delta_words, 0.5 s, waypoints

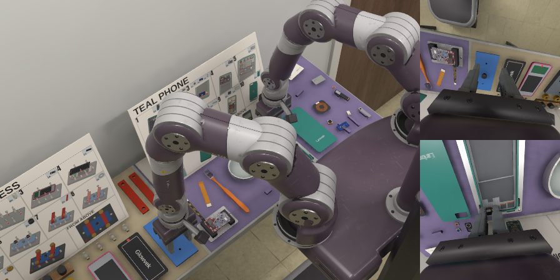R 127 1370 1041, 0 100 0, -77 0 -63, 15. L -132 1310 645, 0 100 0, -78 0 -63, 45. Base. Camera 1401, -3 81 59, 100 4 0

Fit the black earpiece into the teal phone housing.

R up 1 open 15 L right 0 B500500500
